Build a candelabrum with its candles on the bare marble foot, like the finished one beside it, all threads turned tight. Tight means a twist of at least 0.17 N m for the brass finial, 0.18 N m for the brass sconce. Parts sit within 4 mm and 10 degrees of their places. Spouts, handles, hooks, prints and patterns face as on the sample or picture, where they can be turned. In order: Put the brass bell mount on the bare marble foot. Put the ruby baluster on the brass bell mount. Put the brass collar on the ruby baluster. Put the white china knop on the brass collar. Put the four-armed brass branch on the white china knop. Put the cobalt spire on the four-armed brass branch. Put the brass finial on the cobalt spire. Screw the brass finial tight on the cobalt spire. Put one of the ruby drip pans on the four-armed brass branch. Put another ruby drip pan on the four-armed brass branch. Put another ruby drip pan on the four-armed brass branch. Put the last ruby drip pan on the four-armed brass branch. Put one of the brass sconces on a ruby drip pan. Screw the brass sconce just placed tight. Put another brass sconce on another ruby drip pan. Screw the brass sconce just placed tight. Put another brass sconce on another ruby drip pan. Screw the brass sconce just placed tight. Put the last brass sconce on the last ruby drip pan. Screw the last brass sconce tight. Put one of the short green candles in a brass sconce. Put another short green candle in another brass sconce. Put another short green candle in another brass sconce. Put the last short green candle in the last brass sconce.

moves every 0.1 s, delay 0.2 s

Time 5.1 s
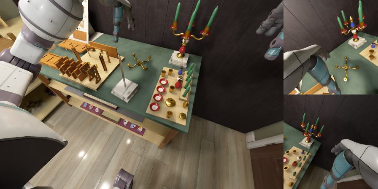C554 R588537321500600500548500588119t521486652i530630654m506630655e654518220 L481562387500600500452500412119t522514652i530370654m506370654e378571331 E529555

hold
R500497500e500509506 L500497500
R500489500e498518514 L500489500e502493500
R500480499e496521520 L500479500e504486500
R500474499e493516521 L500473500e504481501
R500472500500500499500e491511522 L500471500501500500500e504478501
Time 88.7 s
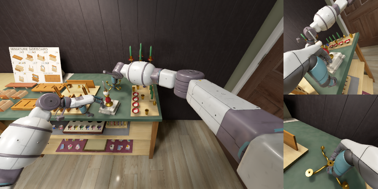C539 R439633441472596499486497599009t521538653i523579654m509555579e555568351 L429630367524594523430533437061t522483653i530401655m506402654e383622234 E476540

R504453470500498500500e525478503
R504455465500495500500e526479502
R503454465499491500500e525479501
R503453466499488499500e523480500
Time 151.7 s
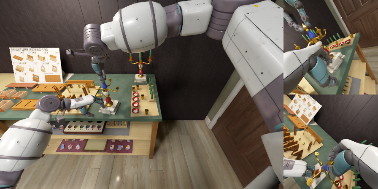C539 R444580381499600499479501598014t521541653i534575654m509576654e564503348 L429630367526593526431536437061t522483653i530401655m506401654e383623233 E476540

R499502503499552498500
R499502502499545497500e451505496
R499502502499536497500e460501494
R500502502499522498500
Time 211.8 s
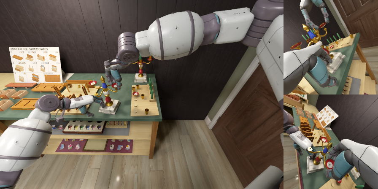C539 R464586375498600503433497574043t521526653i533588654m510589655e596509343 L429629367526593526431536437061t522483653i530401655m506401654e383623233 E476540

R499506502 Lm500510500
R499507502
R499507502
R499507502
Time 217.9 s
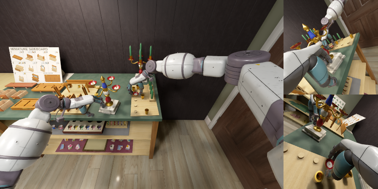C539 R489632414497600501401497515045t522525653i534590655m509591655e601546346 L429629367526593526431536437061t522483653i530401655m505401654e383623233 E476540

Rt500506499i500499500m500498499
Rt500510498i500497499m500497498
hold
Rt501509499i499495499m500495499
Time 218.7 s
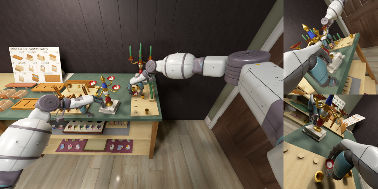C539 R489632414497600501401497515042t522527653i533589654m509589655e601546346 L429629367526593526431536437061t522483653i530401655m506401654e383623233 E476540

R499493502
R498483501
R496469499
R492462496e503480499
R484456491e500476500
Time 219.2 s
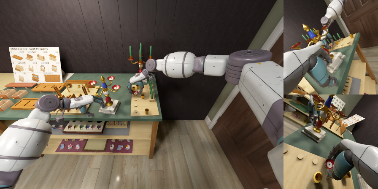C539 R489628414497600501401497515042t522527653i533589654m509589655e602545345 L429629367526593526431536437061t522483653i530401655m506401654e383623233 E476540

R477457485e496473501 Lm500509500
R475456482e495475501
R479453482e498475499
R484451483e500477498
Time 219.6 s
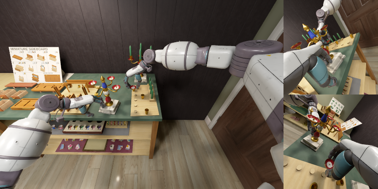C539 R484611409497600501401497515042t522527653i533589654m509589655e602536345 L429629367526593526431536437061t522483653i530401655m506401654e383623233 E476540

R488450484e500476497
R489451482e501475496
R487452478e502475495
R484462470e502478495 Lm500509501
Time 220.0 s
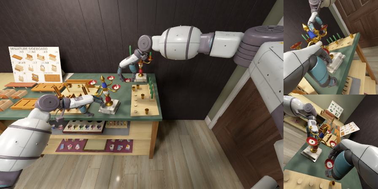C539 R477591402497600501401497515042t522527653i533589654m509589655e602526345 L429629367526593526431536437061t522483653i530401655m506401654e383623233 E476540

R481470463e500481496
R478483457e498483497
R476496454e497486498
R474506454e493488500
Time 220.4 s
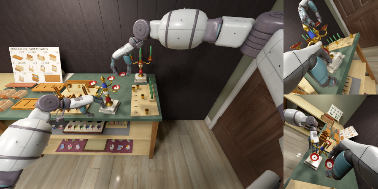C539 R471574390497600501401497515042t522527653i533589654m509589655e602517343 L429629367526593526431536437061t522483653i530401655m506401654e383623233 E476540

R472512456e487491503
R464513463e476492507
R457512471e464491510
R453512484e459492511
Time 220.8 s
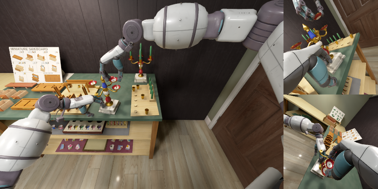C539 R461574370497600501401497515042t522527653i533589654m509589655e599511343 L429629367526593526431536437061t522483653i530401655m506401654e383623233 E476540

R455512495e460495510
R466514501
R479516502t500509498i500496499
R491511503 Lm500510500
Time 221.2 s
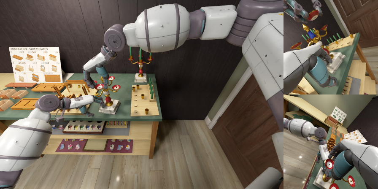C539 R444578362497600501401497515042t522527653i533589654m509589655e584508347 L429629367526593526431536437061t522483653i530401655m506401655e383623234 E476540

R497505503
hold
R499502502
hold
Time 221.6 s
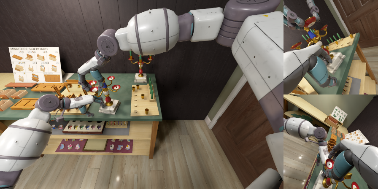C539 R439582361497600501401497515042t522527653i534589654m509589655e578509348 L429629367526593526431536437061t522483653i530401655m506401654e383623233 E476540

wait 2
R499504502
R499507502
R499508503
R499508503
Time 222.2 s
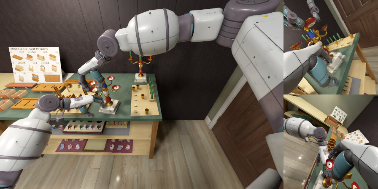C539 R439583362497600501401497515042t522527653i534589654m509589655e578510348 L429629367526593526431536437061t522483653i530401655m506401654e383623233 E476540

R499507503
R499507502
R498506502
R498506502
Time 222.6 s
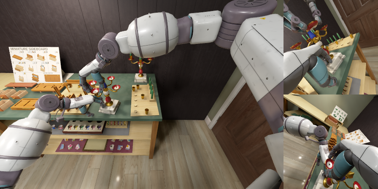C539 R439585362497600501401497515042t522527653i534589654m509589655e578511349 L429629367526593526431536437061t522483653i530401655m506401654e383623233 E476540

R499506502
R499507502
R499507502 Lm501509501
R499507502e499499500
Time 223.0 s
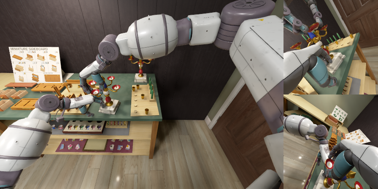C539 R439587362497600501401497515042t522527653i534589654m509589655e578512349 L429629367526593526431536437061t522483653i530401655m506401654e383623233 E476540

R499505502
hold
Lm500509500
hold
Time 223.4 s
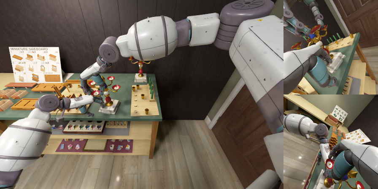C539 R439589362497600501401497515042t522527653i534589654m509589655e577512349 L429629367526593526431536437061t522483653i530401655m506401655e383623233 E476540

hold
Rt500505499i500498500m500497499
Rt500501500i500499500m500499500
Rt500499500i500501500m500501500
hold
Rt500499500i500501500m500501500
Rt500499500i500502500m500501500
Rt500495500i500505500m500505500
Ri500505500m500506500
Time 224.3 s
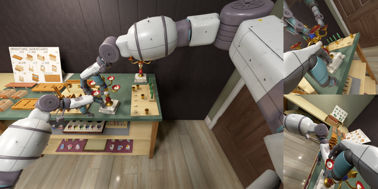C539 R439589362497600501401497515046t521525653i534591654m509591655e577512349 L429629367526593526431536437061t522483653i530401655m506401654e383623233 E476540

R499502502i500503500
Lm500509501
hold
hold
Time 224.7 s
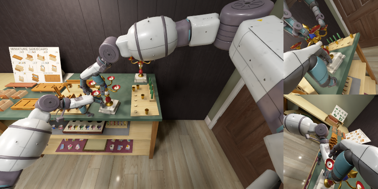C539 R439589362497600501401497515055t521520653i534596654m509597655e577512349 L429629367526593526431536437061t522483653i530401655m506401654e383623233 E476540

hold
hold
R499499502
R499492502
R499488502 Lm500509500
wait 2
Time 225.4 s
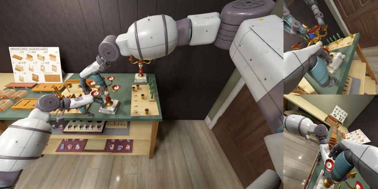C539 R438586362497600501401497515055t521520653i534596654m509597655e577512349 L429629367526593526431536437061t522483653i530401655m506401655e383623233 E476540

hold
hold
R502499516499501500500t500502500i500499500m500498499
R505496531499502500500t500506500i500496500m500494499e504503500
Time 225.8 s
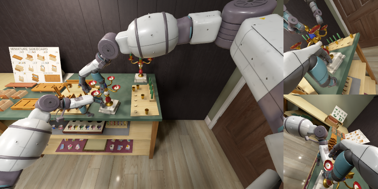C539 R439585362497600501401497515055t521520653i534596654m509597655e578511349 L429629367526593526431536437061t522483653i530401655m506401654e383623233 E476540

R509493547500506500500t500509500i500492500m500491500e504503500
R511491553500509500500t500510500i500490500m500490500e504499499
R513489556499514500500t500501500i499500500m501500500e503495498
R513488554499517499500t500504499i499498500m500499499 Lm500509501
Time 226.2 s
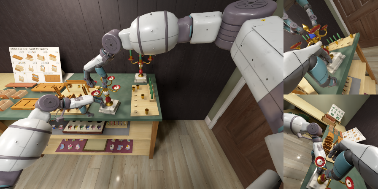C539 R441583374497600501402497520042t521527653i534590654m509590654e579512349 L429629367526593526431536437061t522483653i530401655m506401654e383623233 E476540

R513489550500519499500t500499500i500498500m500497500
R512491546501520499500t500503500m500496500
R514495544500521499500t500499500i501500500m500500501e496486497
R515498543500521499500t500503500i500499500m500500499e495486497
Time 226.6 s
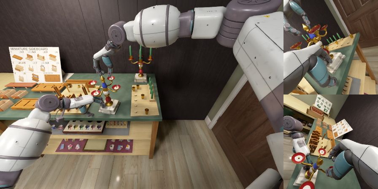C539 R447577395497600500409498542036t521530653i534586654m509586654e579510348 L429629367526593526431536437061t522483653i530401655m506401654e383623233 E476540

R518503541500520499500t500499500m500499500e496490498
R520512537500520499500i500501500m500499500
R525522533500520499500t500502500i500499500m500498500
R529533526500519499500t500507499i499497499m500497499
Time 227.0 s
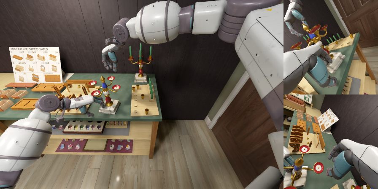C539 R454577411498600499425499566034t521531653i534585654m509585654e578506347 L429629367526593526431536437061t522483653i530401655m505401654e383623234 E476540

R532544516500515499500t501509499i499495499m500496499e510506500
R531550508501512499500t500499501i500500501m500500501
R530553506501509499500t500498501i500502501m500501501 Lm501510501
R529552509500507499500t499496501i501501501e519531503
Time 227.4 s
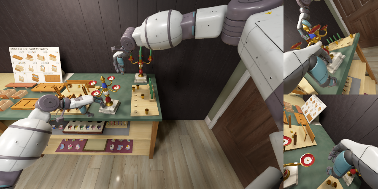C539 R466590419499600499443500582024t522537652i533582654m509582653e580507347 L429629367526593526431536437061t522483653i530401655m506401654e383623233 E476540

R528550515499505499500t500498500m500501500e515534504 Lm501510500
R527547520500504499500i500499500e511529503
R522538521e507521502
R516529518e503516502
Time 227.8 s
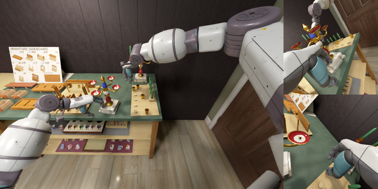C539 R478609423500600499451501587030t521533653i534584655m509583654e587517348 L429629367526593526431536437061t522483653i530401655m506401655e383623233 E476540

R508516512e501508501
hold
hold
hold
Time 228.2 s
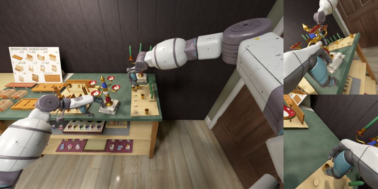C539 R484619428500600500452501587031t521532653i533583655m509584654e588524349 L429629367526593526431536437061t522483653i530401655m506401654e383623233 E476540

Lm500509500
R499507502
R499515502
R499522502
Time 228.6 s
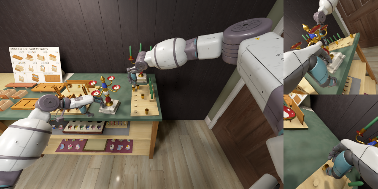C539 R484619428500600500451500587031t521532653i533583655m509584654e588524349 L429629367526593526431536437061t522483653i530401655m506401654e383623233 E476540

R499525502
R499524502e496509502 Lm500509501
R499520502e495506502
R499514502
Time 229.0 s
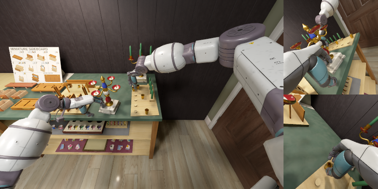C539 R484625429500600500451500587031t521532653i533583655m509584654e587528350 L429629367526593526431536437061t522483653i530401655m506401654e383623233 E476540

R500507502
hold
hold
R499502502t500503500i500496500m500497500
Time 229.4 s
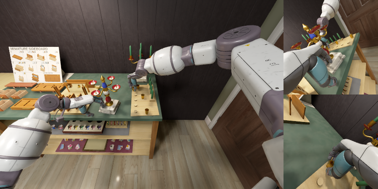C539 R484630428500600500451500587031t521532653i533583655m509584654e586529350 L429629367526593526431536437061t522483653i530401655m506401654e383623233 E476540

Rt500505500i500494500m500495500
hold
Rt500504500i500494500m500495500
Rt500504500i500494500m500495500 Lm500510500
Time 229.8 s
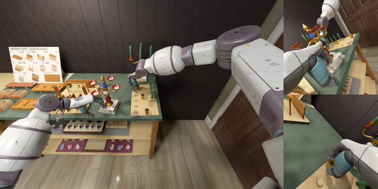C539 R484630429500600500451500587024t522536653i534579655m509580654e586529350 L429629367526593526431536437061t522483653i530401655m506401654e383623233 E476540

Rt500504500i500494500m500495500
Rt500499500i500499499m500495500
Rt500503499i500497499m500499499
Rt501509497i499495498m500498498
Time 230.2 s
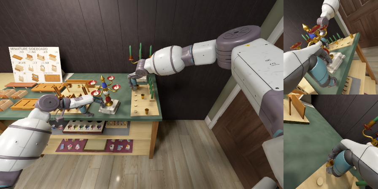C539 R484630429500600500451500587017t521538654i534574655m509575655e586529350 L429629367526593526431536437061t522483653i530401655m506401654e383623233 E476540

Rt501515496i499493498m500496498
Rt501511497i499495498m500496498
Rt501510498
Ri499494498
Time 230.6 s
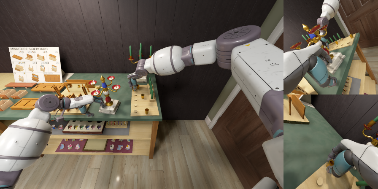C539 R484630429500600500451500587015t521539653i534574655m509575654e586529350 L429629367526593526431536437061t522483653i530401655m506401654e383623233 E476540

hold
hold
R499492501
R498481500 Lm501509501
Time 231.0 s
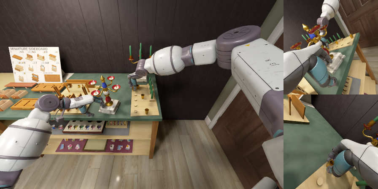C539 R484630429500600500451500587015t521539653i534573654m509575654e586529350 L429629367526593526431536437061t522483653i530401655m506401654e383623233 E476540

R495466498t502511497e506482496
R492459493499500500500e505478496
R484453486499498500500t502512496i498493498m499495498e503475495
R479456479499495500500t502514496m499494498e502476495
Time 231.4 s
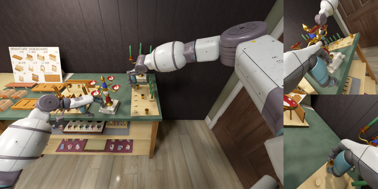C539 R483621428500600500452500587015t521539653i534573654m509575654e588527349 L429629367526593526431536437061t522483653i530401655m506401654e383623233 E476540

R478459479500489500500i498492498e500479496
R480458486500484500500t502513497e503485496 L500517500
R485463491499481500500e503490497
R487467494499480500500 L501516500m500510500
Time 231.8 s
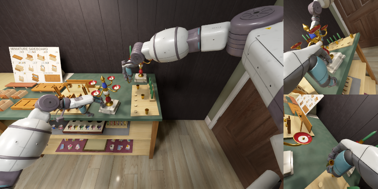C539 R476602420500600501443499582014t521540653i534574655m509575654e589517347 L429629367526593526431536437061t522483653i530401655m506401655e383623233 E476540

R489470497500480500500
R489472497499480500500
R488472496499480500500
R485472494499480500500 Lm500509500
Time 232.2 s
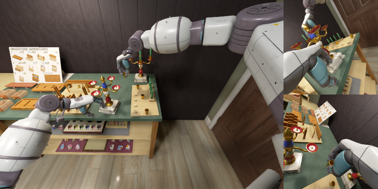C539 R471589416500600501423500564014t521539653i534574655m509575654e590514347 L429629367526593526431536437061t522483653i530401655m506401655e383623233 E476540

R479475488500480500500e488502504
R472478482500482500500e483497504
R465489476499488500500e479494504
R463501475499495500500
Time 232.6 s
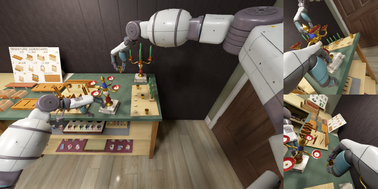C539 R464577412500600500408500540014t521539653i534574655m509575654e588516347 L429629367526593526431536437061t522483653i530401655m506402654e383623233 E476540

R470513479
R481516488
R492512496
R498506501
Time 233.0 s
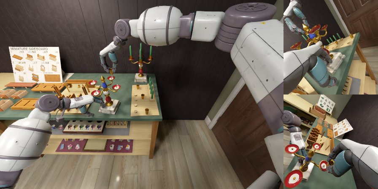C539 R452577402500600500405500533014t521539653i534574655m509575654e580514349 L429629367526593526431536437061t522483653i530401655m506401654e383623233 E476540

hold
R499502502 L500516500
hold
hold
R499502502
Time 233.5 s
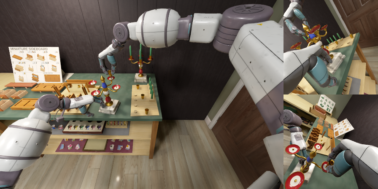C539 R450579401500600500406500533014t521539653i534574655m509575654e579515349 L429629367526593526431536437061t522483653i530401655m506401654e383623233 E476540

R499504501
R498506501
R498508500
R498507501
R499507501 Lm501509501
